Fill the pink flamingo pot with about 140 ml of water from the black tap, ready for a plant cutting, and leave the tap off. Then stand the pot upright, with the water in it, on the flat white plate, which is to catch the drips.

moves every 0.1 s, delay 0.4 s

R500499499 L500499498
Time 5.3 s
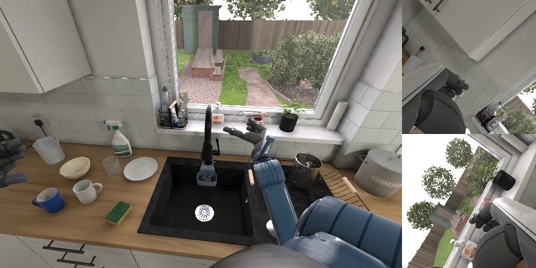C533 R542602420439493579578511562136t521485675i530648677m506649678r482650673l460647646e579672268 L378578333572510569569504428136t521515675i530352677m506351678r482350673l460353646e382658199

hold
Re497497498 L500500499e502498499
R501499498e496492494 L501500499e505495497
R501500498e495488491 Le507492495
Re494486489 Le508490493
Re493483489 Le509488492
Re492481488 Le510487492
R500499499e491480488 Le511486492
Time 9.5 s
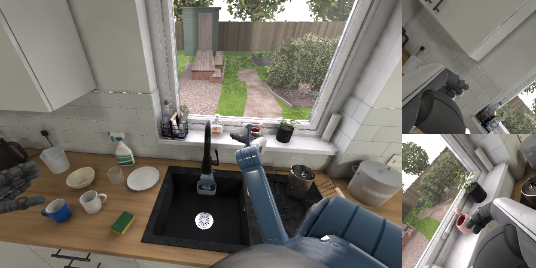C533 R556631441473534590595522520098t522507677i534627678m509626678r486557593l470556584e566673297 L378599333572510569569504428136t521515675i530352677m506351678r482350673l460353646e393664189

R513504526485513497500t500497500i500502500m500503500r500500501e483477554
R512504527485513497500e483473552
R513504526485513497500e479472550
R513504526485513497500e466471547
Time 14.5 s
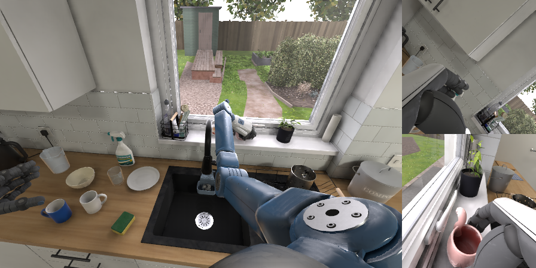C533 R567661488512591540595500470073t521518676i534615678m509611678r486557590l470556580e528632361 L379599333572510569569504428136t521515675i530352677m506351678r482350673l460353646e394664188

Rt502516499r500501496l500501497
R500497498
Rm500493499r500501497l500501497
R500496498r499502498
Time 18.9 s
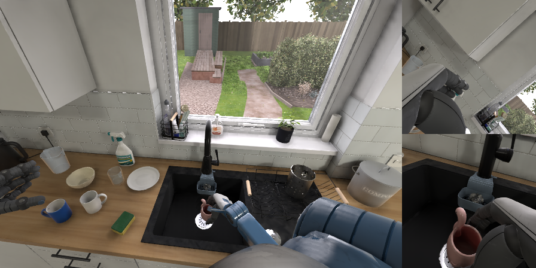C533 R509734391458591502506501600073t521518677i534614678m509610678r486561580l469559572e592668266 L378599334572510569569504428136t521515675i530352677m506351678r482350673l460353646e393664189

hold
hold
hold
hold
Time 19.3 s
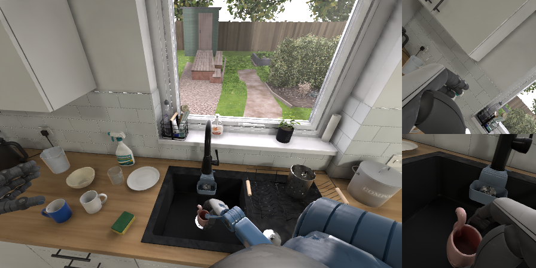C533 R506740390458591500501500600073t521518677i534614678m509610678r486561580l469559572e593668267 L378599333572510569569504428136t521515675i530352677m506351678r482350673l460353646e393664189

R500499501
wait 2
R501499499t502516499
hold
R501500499
R500507499
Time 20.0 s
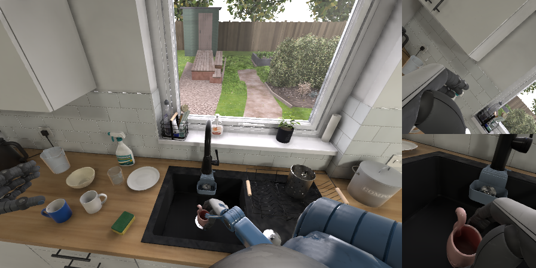C533 R506740390458591500501500600073t521518677i534614678m509610678r486561580l469559572e592668267 L378599333572510569569504428136t521515675i530352677m506351678r482350673l460353646e393664189

R500514500
R500520500
R500521501501500501500
R500521500
R500519500
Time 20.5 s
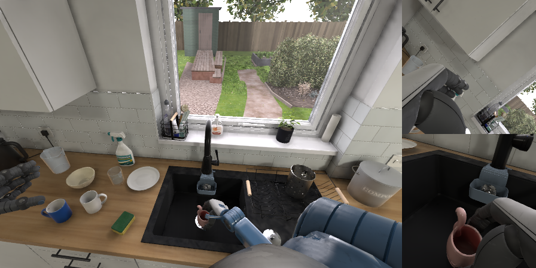C533 R506743390458591500501501600073t522518677i534614678m509610678r486561580l469559572e592668268 L378599334572510569569504428136t521515675i530352677m506351678r482350673l460353646e393664189

R500515500
R500510499500501500500
R500504499
hold
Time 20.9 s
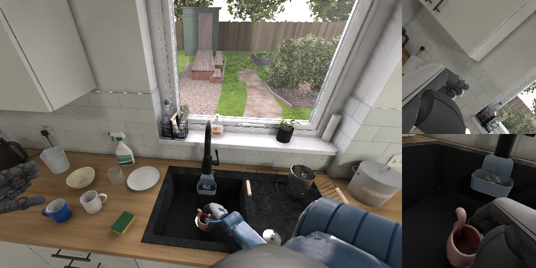C533 R506752391457590500500500600073t522518677i534614678m509610678r486561580l469559572e589669269 L378599333572510569569504428136t521515675i530352677m506351678r482350673l460353646e393664189

hold
hold
Rt501512499i498494500m500496500
Rt500504500i499498500m500499500
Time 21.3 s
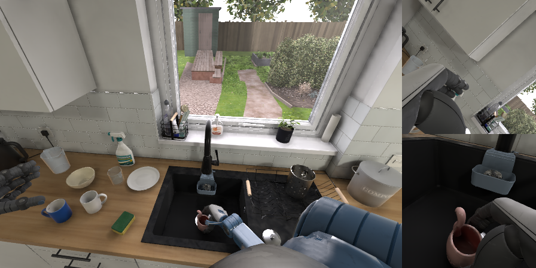C533 R506755391457590501501500600073t522518677i534614678m509609678r486561580l469559572e588669270 L378599334572510569569504428136t521515675i530352677m506351678r482350673l460353646e393664190

Rt500499500i500501500m500501500
Ri501501500
Rt500499500i501501500m500501500
Rt500499500i500501500m500501500
Rt500497500i500503500m500503500
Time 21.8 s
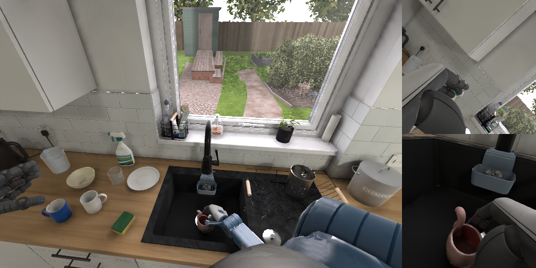C533 R506755391457590501501500600074t523517677i533615678m509610678r486561580l469559572e588670269 L378599334572510569569504428136t521515675i530352677m506351678r482350673l460353646e393664190

Rt499494500i500506500m500509500r500499502l501498503
Ri500507500m500511500r500495505l500499505
Ri500504500r500497508l501496506
Rt499499499r500499505l501498507
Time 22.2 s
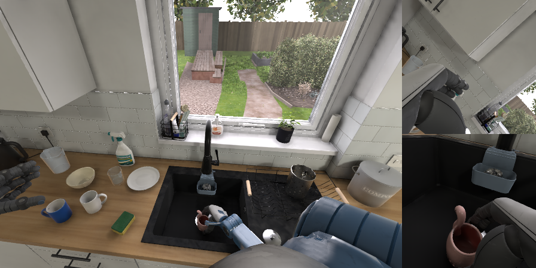C533 R506756391457590500501500600078t523515677i534616678m509612678r486561580l469559572e588670269 L378599334572510569569504428136t521515675i530352677m506351678r482350673l460353646e393664189

Rr500500504l500500504
R501498499t500498500i500502500m500502500r500500503l500501504
R503491498t500495500i500506500m500506500r500500503
R506483497t500495500m500506500r500500503l501500502
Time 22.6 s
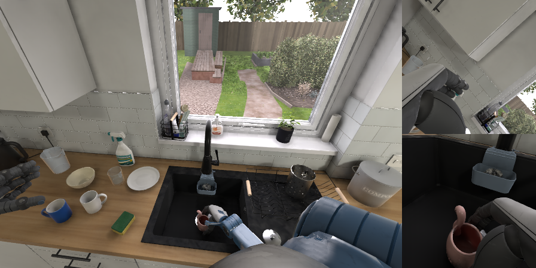C533 R506756391457590500501500600091t522510677i534622678m509622678r486557587l469555579e588670269 L378599334572510569569504428136t521515675i530352677m506351678r482350673l460353646e393664189

R506476497t500496500r500500503l501499501
R505472498t500503500i500497500m500497500r500500503l501499501
R505464501t500508500i500493500m500493500e515494502
R507456503500500501500t500511500i500490500m500490500
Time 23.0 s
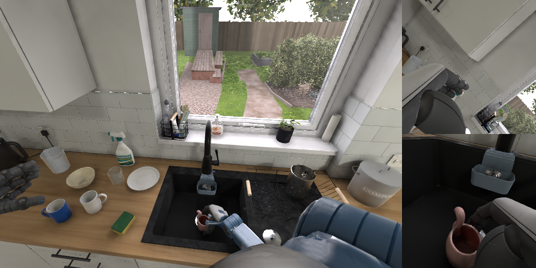C533 R507752390457590501501500600100t521506676i534627678m509627678r486557591l469556583e590669268 L378599333572510569569504428136t521515675i530352677m506351678r482350673l460353646e393664189

R510451508500500504500t500511500i500490500m500490500
R514450514500500506500t500511500i500489500m500489500
R518451519500501508500t500510500i500489500m500489500
R518452521500501510500t500509500i500489500m500489500
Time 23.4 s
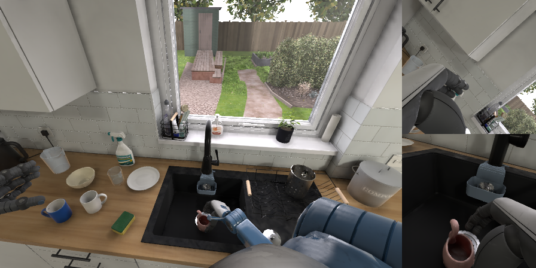C533 R509738391457590501502500600088t521512677i534621678m509621678r486557594l470555584e595666267 L378599334572510569569504428136t521515675i530352677m506351678r482350673l460353646e393664189

R518453522500501510500t500509500i500490500m500490500
R519453523500501510500t500509500i500490500m500490500
R518453524500501510500t500509500i500495500m500495500
R518454525500501509500t500503500i500495500m500495500
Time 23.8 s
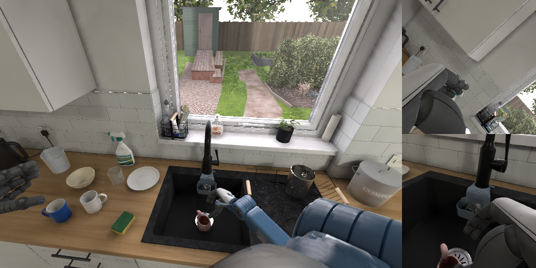C533 R514718398448585502503499600061t522525677i534607678m509607678r486557594l470555584e606661272 L378599334572510569569504428136t521515675i530352677m506351678r482350673l460353646e393664189

R518457528501501508500t500503500m500497500e521481526
R517459531501501507500t499500500i499500500m500499500
R516462535501501506500t500505499i499498499m500498499r500500499l500500499
R516463538500502505500t500501500i500499500m500499500r499500500l500500501
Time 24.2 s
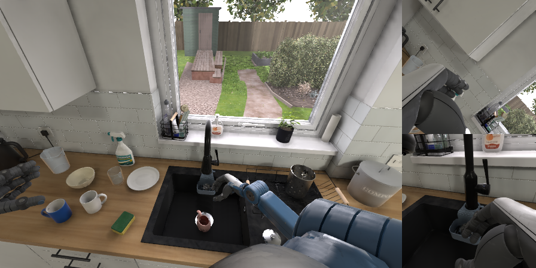C533 R521698408437578503505500600042t522535677i534598678m509598678r486557594l470555584e616653280 L378599334572510569569504428136t521515675i530352677m506351678r482350673l460353646e393664189

R515467540500502504500t500501500i501500500r500501500l501500500
R514468542501502504500t500506499i500498500m500498500r500501498l501501498
R514470542501502503500t500501500i500500501m500500501r501500500l501500500
R514470541501502502500t500502500i500499500m500499500r500499500
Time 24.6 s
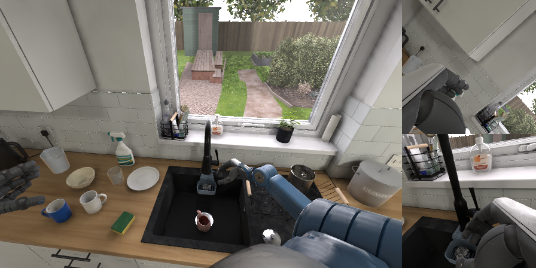C533 R526684421431572504506500600037t521537676i533595677m509596677r486557593l470555584e622648289 L378599334572510569569504428136t521515675i530352677m506351678r482350673l460353646e393664189

R512473537501502502500t500498501i500501500m500501500r500500501
R508478533
R501486528501501501500
R495492522
